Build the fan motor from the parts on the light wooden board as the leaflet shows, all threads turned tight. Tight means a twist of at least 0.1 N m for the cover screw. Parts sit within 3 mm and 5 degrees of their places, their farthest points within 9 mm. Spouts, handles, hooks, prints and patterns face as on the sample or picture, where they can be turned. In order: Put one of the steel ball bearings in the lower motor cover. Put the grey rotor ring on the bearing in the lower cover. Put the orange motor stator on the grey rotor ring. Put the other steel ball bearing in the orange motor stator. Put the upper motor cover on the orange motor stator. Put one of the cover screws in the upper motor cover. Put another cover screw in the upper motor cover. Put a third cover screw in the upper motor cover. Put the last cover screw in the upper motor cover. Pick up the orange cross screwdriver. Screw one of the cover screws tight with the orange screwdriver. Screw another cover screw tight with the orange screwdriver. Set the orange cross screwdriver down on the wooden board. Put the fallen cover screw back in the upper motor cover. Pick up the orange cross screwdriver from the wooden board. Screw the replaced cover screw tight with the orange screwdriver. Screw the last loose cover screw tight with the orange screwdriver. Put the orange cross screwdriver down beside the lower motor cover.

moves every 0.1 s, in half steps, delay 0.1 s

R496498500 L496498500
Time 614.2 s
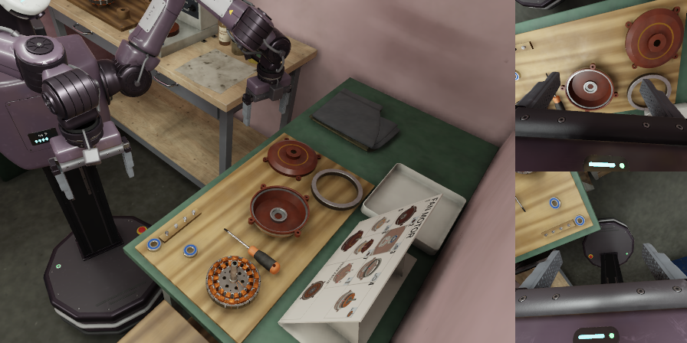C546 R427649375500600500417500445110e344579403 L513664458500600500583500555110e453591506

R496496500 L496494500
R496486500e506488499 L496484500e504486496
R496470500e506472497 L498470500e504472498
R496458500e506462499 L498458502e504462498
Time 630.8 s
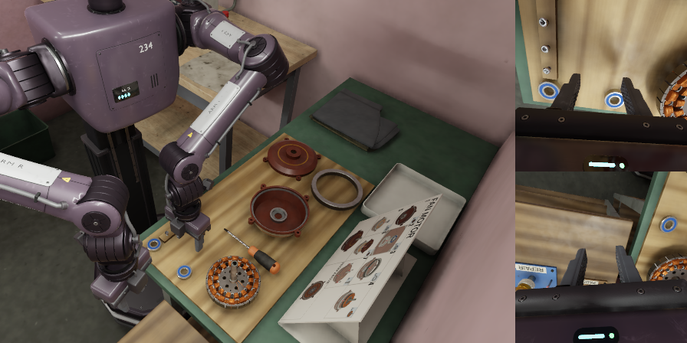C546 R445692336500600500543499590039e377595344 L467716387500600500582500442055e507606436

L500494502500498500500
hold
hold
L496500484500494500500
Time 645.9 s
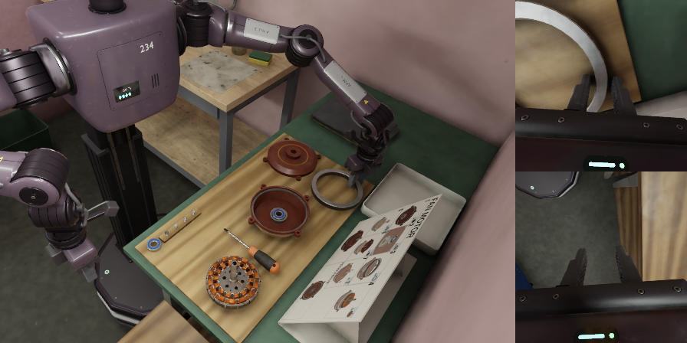C546 R418692350500600500571500429039e346607350 L595729460500600500591500542029e536625491

hold
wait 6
L496496502500500500471
hold
hold
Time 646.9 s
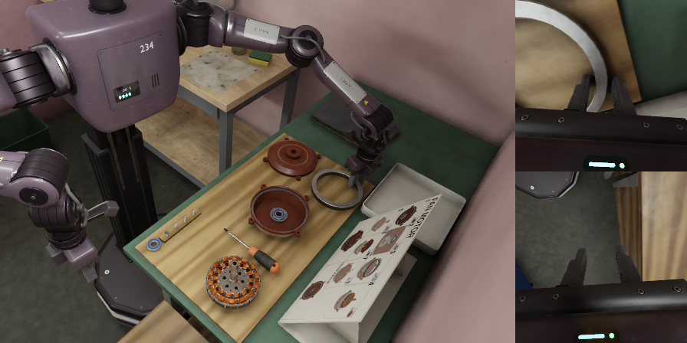C546 R418692350500600500571500429039e346607350 L596729459500600500591500542029e536625491

hold
hold
hold
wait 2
L498486500
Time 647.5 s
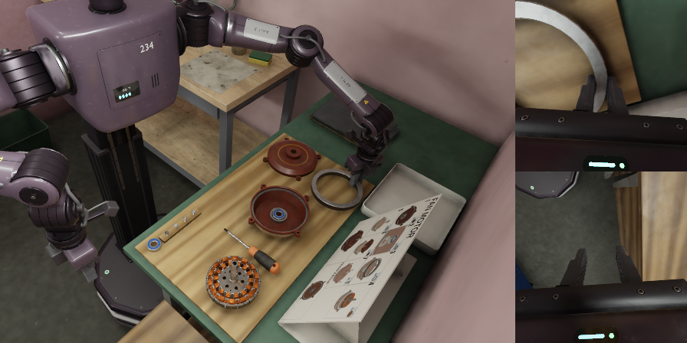C546 R418692350500600500571500429039e346607350 L596729459500600500591500542015e536625491

L496470500
L490452497
L477440495
L462428484
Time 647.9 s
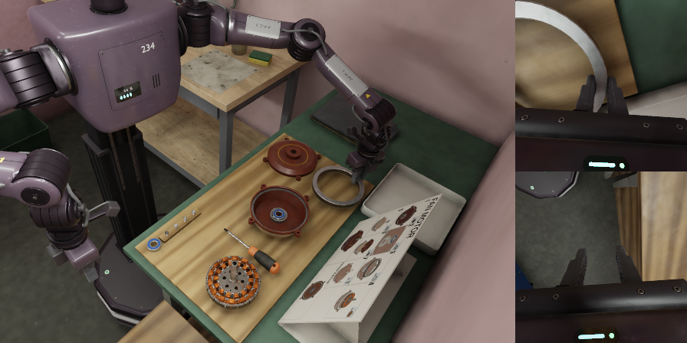C546 R418692350500600500571500429039e346607350 L595722459502600501591498542015e536620496

L449430474e501458522
L438444465
L431460462
L427474458
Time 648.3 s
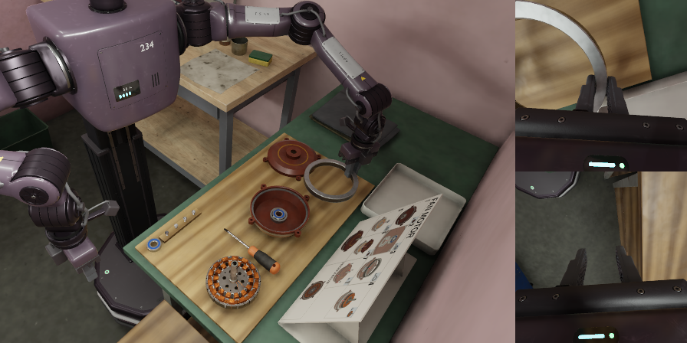C546 R418692350500600500571500429039e346607350 L583710452502600501591498542015e536612503

L425482458
L425488458
L424492456
L425498458e502498482
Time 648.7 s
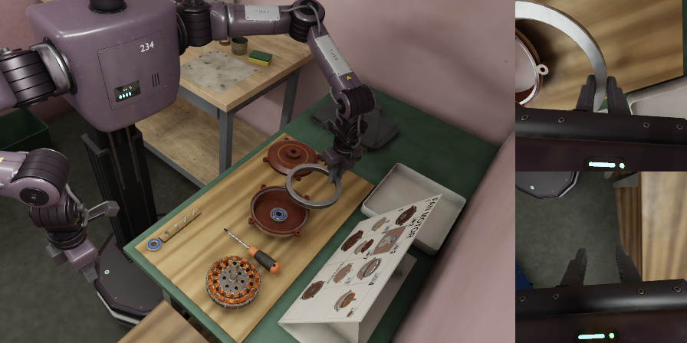C546 R418692350500600500571500429039e346607350 L567709442502600501590498543015e536612504

L427500462e501500478
L436500465e501502478
L444502468e501508474
L453502475e502502480
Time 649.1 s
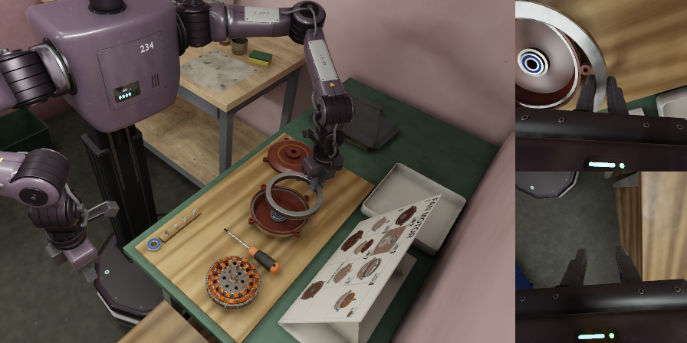C546 R418692350500600500571500429039e346607350 L553711433502600501590498543015e536613500

L459502481
L470502485
L477502489497500506500
L487496493
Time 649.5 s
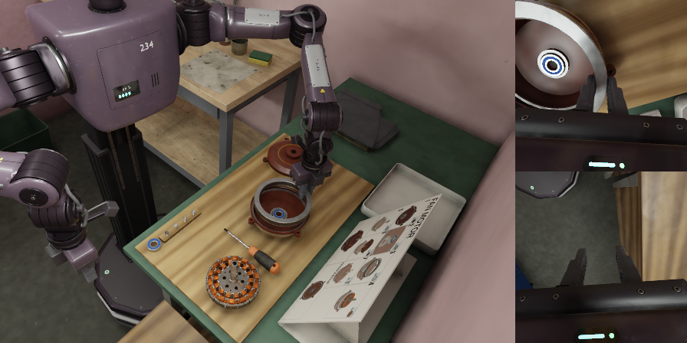C546 R418692350500600500571500429039e346606350 L547713430501600501591498542015e536613497

hold
hold
L498502502497500506500
L498510502495500509500
